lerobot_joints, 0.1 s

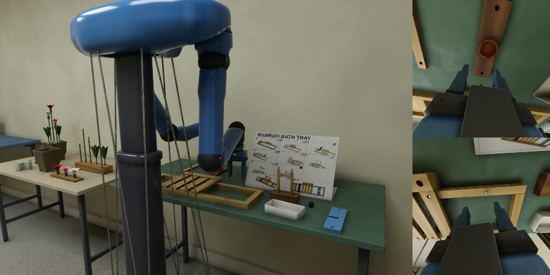R joints -8 -14 123 0 -110 0, 340 -179 892, 0 1 -100, 14 -99 -1, 56. L joints -16 25 74 0 -100 17, 564 78 882, -1 1 -100, 2 -100 -1, 56. Torso joints 741. Base. Camera -860 -769 1306, 83 53 -17, 53 -85 -2
{"right_j1.pos": -7.9, "right_j2.pos": -13.7, "right_j3.pos": 123.3, "right_j4.pos": 0.4, "right_j5.pos": -109.5, "right_j6.pos": 0.2, "right_grip.pos": 60, "left_j1.pos": -16.0, "left_j2.pos": 24.8, "left_j3.pos": 74.5, "left_j4.pos": -0.4, "left_j5.pos": -99.8, "left_j6.pos": 17.0, "left_grip.pos": 60, "t1.pos": 740.7, "forward.pos": 0.0, "left.pos": 0.0, "turn_left.pos": 0.0}

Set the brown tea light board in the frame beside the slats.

{"right_j1.pos": -7.9, "right_j2.pos": -13.7, "right_j3.pos": 123.4, "right_j4.pos": 0.4, "right_j5.pos": -109.5, "right_j6.pos": 0.2, "right_grip.pos": 60, "left_j1.pos": -15.7, "left_j2.pos": 31.4, "left_j3.pos": 62.4, "left_j4.pos": -0.4, "left_j5.pos": -93.9, "left_j6.pos": 16.8, "left_grip.pos": 60, "t1.pos": 740.6, "forward.pos": 0.0, "left.pos": -0.1, "turn_left.pos": 0.0}
